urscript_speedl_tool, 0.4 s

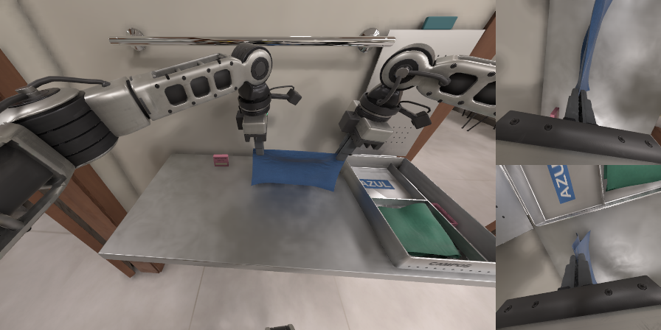R 244 251 353, -10 98 17, -11 16 -98, 3. L 33 252 378, 13 98 14, -11 16 -98, 3. Base. Head -6 39. Camera 371, 0 63 78, 100 0 0

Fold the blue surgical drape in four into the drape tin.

speedl(in_tool([-0.003, -0.061, -0.033, 0.07, 0.00, -0.01]), a=5) # right
rq_move(243) # right
speedl(in_tool([0.004, -0.061, -0.032, 0.08, 0.00, 0.01]), a=5) # left
rq_move(243) # left
set_base([0.000, 0.000, 0.000])
set_head([0.00, 0.00])
